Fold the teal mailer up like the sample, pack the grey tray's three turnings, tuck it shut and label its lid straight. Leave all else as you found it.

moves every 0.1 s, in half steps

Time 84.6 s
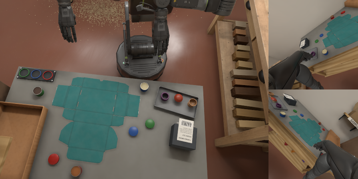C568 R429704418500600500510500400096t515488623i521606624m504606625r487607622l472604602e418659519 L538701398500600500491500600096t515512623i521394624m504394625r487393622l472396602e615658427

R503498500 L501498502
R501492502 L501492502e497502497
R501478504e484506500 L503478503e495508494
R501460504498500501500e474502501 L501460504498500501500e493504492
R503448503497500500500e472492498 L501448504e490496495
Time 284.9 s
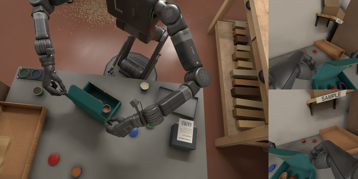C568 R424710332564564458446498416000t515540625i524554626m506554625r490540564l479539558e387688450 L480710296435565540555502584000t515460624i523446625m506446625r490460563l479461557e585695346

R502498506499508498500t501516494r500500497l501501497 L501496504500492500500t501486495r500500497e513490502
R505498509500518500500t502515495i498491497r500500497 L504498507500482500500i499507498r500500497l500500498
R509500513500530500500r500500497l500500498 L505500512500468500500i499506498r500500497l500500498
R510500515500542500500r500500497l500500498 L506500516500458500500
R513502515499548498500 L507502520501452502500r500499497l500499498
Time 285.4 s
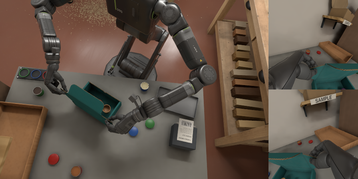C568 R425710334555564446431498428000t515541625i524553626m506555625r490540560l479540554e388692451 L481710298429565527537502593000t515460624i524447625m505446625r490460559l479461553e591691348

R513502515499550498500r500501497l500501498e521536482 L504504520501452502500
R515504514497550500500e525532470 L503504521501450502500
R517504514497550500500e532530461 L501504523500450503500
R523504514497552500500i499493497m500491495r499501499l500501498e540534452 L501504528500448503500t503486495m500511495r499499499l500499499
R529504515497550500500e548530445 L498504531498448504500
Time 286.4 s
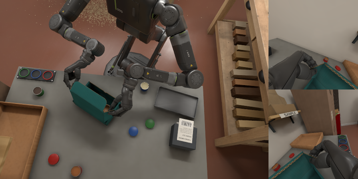C568 R436711340493554416400493504000t516542624i525556626m506554625r490542556l478542551e409708430 L482711310427555459456507589000t515459624i524445626m507446626r490457556l478459551e581710352

R550532518475518514500e553546488 L492532552477480520500i498509497
R542542524472506519500i496488496m500495498e541562520 L503540546472494519500
R535550528469496522500e534574545 L510548539469502519500
R528556529469490525500t498513495e526574563 L513556534466508519500t499486495i497510497m499507497
R520560525470488526500e521566567 L512558529465510517500
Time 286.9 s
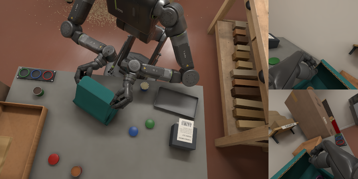C568 R443719346479528406403481516000t518542625i524559627m506554625r490543556l478542551e419723436 L485719320423528443446520582000t517460625i525444626m506447625r490457556l478459551e585720363

R516562521471486528500e519560568 L511562522463512516500
R512562516474486528500e520550562 L507560518465512515500e521524543
R508548512482490521500e513530542 L502546511474510510500e512536553
R504528505494492511500e503510521 L500526506489506502500e509538559
R498496494511494498500 L496494495508502491500e509518532
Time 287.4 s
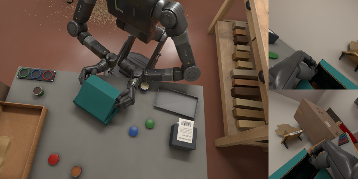C568 R446728351483504402407466515001t518540625i524559627m506554625r490543556l478542551e422732447 L488729323417504445449534579001t517461625i524443627m506447626r490457556l478459551e590727374

R494470490526496488500t497514495 L491468489522502483500
R494460487529496485500 L488458486525502480500
R495466488525496486500 L491464489522502483500
R498482491516496491500 L493480495514502488500t498485494m500505497
R500490494t497512496i499489497m500497499 L494490500
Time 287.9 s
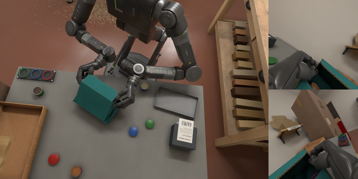C568 R444722348485522404404474509001t518540625i524558627m506553625r490543556l478542551e421731446 L486722321418523447453526584000t517461625i524443627m506448625r490457556l478459551e591725372

Rt499504499i500496499m500499500 L496498501
Rt500499500i500501500m500501500 Lt497485495i498511496
Rt500499500i499501500m500502500
Rt500498500i499502500m500502500
Rt500497500m500502500 Lt496485494
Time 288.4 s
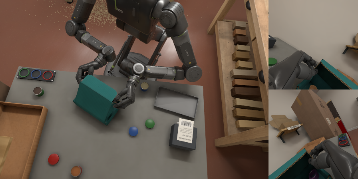C568 R444721348486523404404475508006t518538625i524561628m506556625r490543556l478542551e421731446 L487721321418523447453526584000t517461625i524443627m506448625r490457556l478459551e591725371

Rt499494500i499504499m500506500r500499501l500499501
R499502498t498490500i499508498m500512500r500500503
Rt498490499i500511497m500513499r500499504l500499504
Ri501507497m500506500r500498507l500499503
Ri501500499l501499506 Lt496486494i498511495m500504498
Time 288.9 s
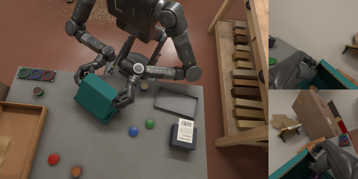C568 R444722348487523404404474507028t516527625i523572625m506569625r490541561l478540554e420730446 L486722321418524448454526585000t516461625i524444626m506448625r490457556l478459551e590725371

Rt499499500i500496501r500499505
Ri500496501r500500502l501499504 Lt497489496i499508497m500503499
Rr500500502l500500502 Lt499496499i499503500m500501500
Lt500500501i500499500m500499500
Rl500500501 Lt500501500i499498500m500498500
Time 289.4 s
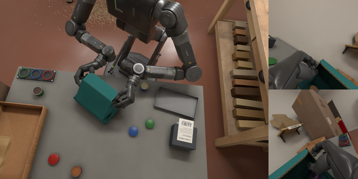C568 R444722348487524404404474507027t515526625i524568625m506568625r490540566l478539559e420730446 L486722321418524448454526585002t517463625i524443626m506448625r490457556l478459551e591725371

Lt499501500i500498500m500497500
Lt499502499i500498500m500497500
Lt499505499i500495500m500493500r500501501l500501501
Lt499510499i500491499m500488500r500501502l501502503
Lt499509500m500489500r500502506l501502505
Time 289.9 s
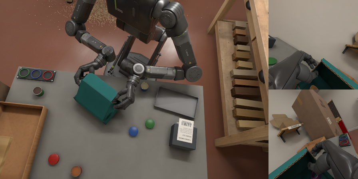C568 R444722348487524404404474507027t515526625i524568625m506568625r490540566l478539560e420730446 L486722321418524448454526585018t516470624i524436626m506438625r490458557l479460553e591725371

Lr500501504
Ri500499500 Lr500503504
Lr500502503l500500502
R500498503 L500498503r500501503
R506496513 L508496512r500500502l500500502
R512494526t500497500i500502500m500503500 L517494522t500497500i500503500m500502500r500499503l500500503
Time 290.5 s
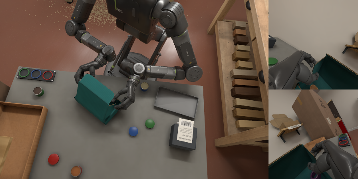C568 R445722349487524404404474507027t515526625i524568626m506568625r490540566l478539560e420731446 L487722322418524448454526585026t515474625i524432625m506433625r490461564l479461558e591724372

R520490544506498500500t500492500i500508500m500508500e507516526 L530490532502502499500t500496499i500502500m500501500r500499502l500500502
R519484555511494501500t500487500i500514500m500513500e505518536 L542492530502508496500t500491498i499504499m500503499r500499499l500500499
R506476553524486500500t500486500i500514500m500514500e479502534 L550500499502518487500t501487496i499506498m500505498r500500497l501500497
R490472540538476501500m500509500e453480525 L545510461506530479500t501488497i499506498m500506498r500500497l501499497
R477466528551468501500e434458513 L522510428509542471500t499506502i501499501m500499501r500500502l500500502
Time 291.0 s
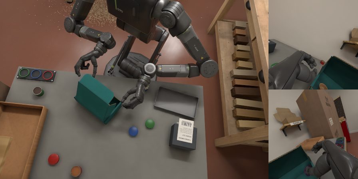C568 R447717361498543410404474490059t515510625i524584626m506584625r490540566l478539560e417731453 L498723322414534462470528591005t516460621i523440624m506439623r490460563l479461557e606709370

R475466520555464500500e432448501 L496504413509548465500t499506502i501498501m500498501l500500502
R481464509550466499500e446446481 L476496420509544468500t499510503i501497502m500497502r500500502
R489462496543472500500e464450465 L468492433509538471500r500500501l500500501
R496460490537476500500e471444451 L462490441509536474500i500499500m500499501
R502460485535478501500e477440446 L458490449507534478500t500501500
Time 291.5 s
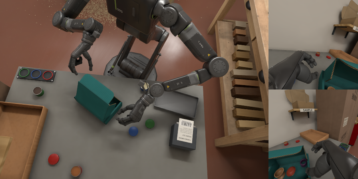C568 R445709362518574435411484458060t515509625i524584626m506584625r490540566l478539560e405718448 L492723305418557496511522597019t515471625i524436625m506436625r490460566l478461560e607690359

R504460480533478501500e484440442 L455496457506530479500e454476453
R504458478533478501500 L453500464504528480500e448476453
R506458476534478499500 L450504467505528482500
R510462472534478499500 L441504469504526483500
R517468464537476500500e513436436 L434510470504524480500
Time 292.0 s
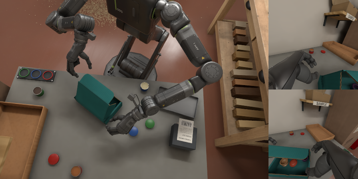C568 R448701356527589463421499439060t515509625i524584626m506584625r490540566l478539560e404704433 L479725296429569517536514592019t515471624i524436625m506436625r490460566l478461560e593682346

R520472456540474500500e509414437 L425516475504526480500e410490454
R527478439547470502500e513388430 L415522481504526480500
R535490427554466501500e531376426 L405528498504524483500
R539496423554466501500e551378424 L411528514502516490500
R536498429548468500500e569390430 L427526526500508494500
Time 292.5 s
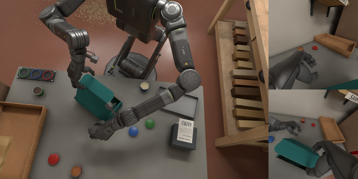C568 R455698341530595512440528425060t515509625i524584626m506584625r490540566l478539560e410678415 L459732294443576531554505584019t515471624i524436625m506436625r490460566l478461560e569683337

R533498437543472500500e585404436 L447524530
R529498445537474500500e596418446 L461512526
R523500456528480499500e595440457 L476508518
R512502477514490501500e561466473 L488502511
Re523490490 L494498505
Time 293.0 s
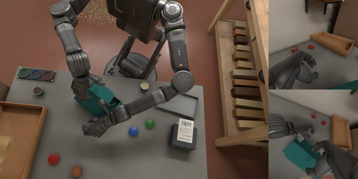C568 R461698331525588540452547426060t515509625i524584626m506584625r490540566l478539560e431660403 L452735298444577531554505584019t515471624i524436625m506436625r490460566l478461560e562684336

R497500503498500501500
hold
hold
hold
hold
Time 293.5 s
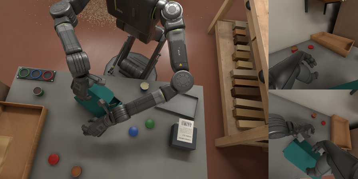C568 R461698331525589539452546426060t515509625i524584626m506584625r490540566l478539560e431660403 L451735299444577531554505584019t515471624i524436625m506436625r490460566l478461560e562684336

R498498504
hold
hold
hold
R503502503505504496500 L498500513500506500500
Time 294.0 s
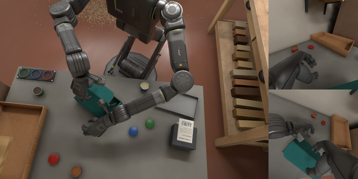C568 R461698331525588539452547426060t515509625i524584626m506584625r490540566l478539560e430660403 L451735299444577531554505584019t515471624i524436625m506436625r490460566l478461560e562684336

R506508500510508494500e524496495 L494504524500512500500
R509518498513510491500e535494488 L493508535500514500500
R510526496513512491500e538496488 L494508539500512500500
R514532507503510497500e503502497 L499510535
R519530518491506505500e468500509 L500506527
